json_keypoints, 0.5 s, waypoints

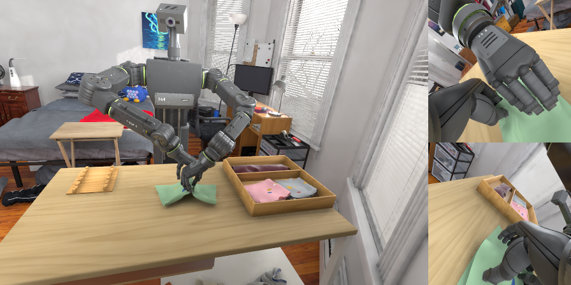R 494 27 51, 4 0 -100, 9 100 1, 62, tips 12 2 104, 18 77 105, 3 76 105, -11 77 102, -23 77 91. L 569 23 53, 1 1 -100, 11 99 1, 0, tips 14 -33 104, 18 -45 106, 4 -44 106, -11 -39 102, -23 -40 92. Base. Camera 1226 -97 499, -89 26 -37, 25 96 8
{"right": {"points": [488.6, 26.2, 170.6, 489.8, -14.0, 50.3, 497.2, 67.6, 51.0], "thumb": [12.4, 2.0, 104.5], "index": [17.5, 76.8, 105.4], "middle": [3.1, 76.4, 104.9], "ring": [-10.7, 76.8, 102.4], "little": [-22.7, 77.1, 90.7]}, "left": {"points": [568.4, 22.0, 173.5, 570.3, 33.0, 53.6, 568.0, 13.1, 53.4], "thumb": [13.8, -32.5, 104.0], "index": [17.9, -45.2, 106.2], "middle": [4.4, -44.2, 105.6], "ring": [-11.0, -38.8, 101.9], "little": [-23.5, -40.1, 91.9]}, "base": [0.0, 0.0, 0.000]}

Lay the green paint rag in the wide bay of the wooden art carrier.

{"right": {"points": [491.0, 19.0, 133.3, 493.7, -21.1, 13.0, 497.3, 61.0, 13.8], "thumb": [12.6, 1.6, 104.4], "index": [17.5, 77.0, 105.4], "middle": [3.1, 76.6, 104.9], "ring": [-10.6, 77.0, 102.4], "little": [-22.7, 76.7, 90.9]}, "left": {"points": [568.5, 21.8, 173.4, 570.4, 32.9, 53.5, 568.1, 13.0, 53.3], "thumb": [18.9, -70.5, 79.7], "index": [15.3, -20.0, 92.6], "middle": [4.4, -31.8, 98.5], "ring": [-10.9, -38.6, 101.8], "little": [-23.4, -40.0, 91.9]}, "base": [0.0, -0.2, 0.000]}
